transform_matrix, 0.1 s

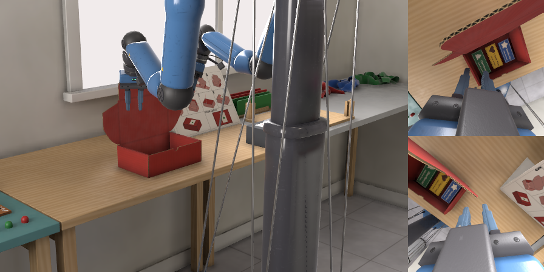R 580 -158 220, 15 23 -96, 85 -53 1, 30. L 497 130 226, 23 -11 -97, -47 -88 -1, 30. Base. Camera -1184 1132 675, 76 -59 -27, -61 -79 1
right matrix: 0.510 0.847 0.149 0.580 0.817 -0.531 0.226 -0.158 0.270 0.007 -0.963 0.220; gripper: 0.030
left matrix: 0.853 -0.468 0.233 0.497 -0.455 -0.884 -0.110 0.130 0.257 -0.012 -0.966 0.226; gripper: 0.030
base: 0.000 0.000 0.000

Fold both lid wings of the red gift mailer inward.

right matrix: 0.346 0.930 0.126 0.592 0.891 -0.367 0.266 -0.153 0.293 0.020 -0.956 0.233
left matrix: 0.723 -0.637 0.270 0.507 -0.616 -0.770 -0.166 0.153 0.314 -0.046 -0.948 0.249
